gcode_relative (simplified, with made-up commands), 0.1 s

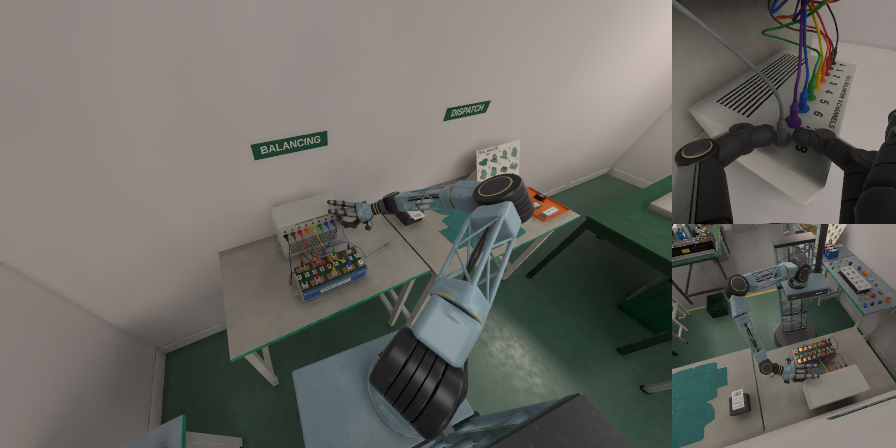R 773 -106 171, 31 84 -45, -1 47 88, 19, tips 0 -22 158, 30 124 157, 0 20 160, -30 121 161. Camera 17 176 955, 67 -23 -71, -33 -94 0

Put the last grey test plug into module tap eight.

G91 G1 X-1.7 Y-3.6 Z1.8 A0.0 B0.0 C0.0 S19.2
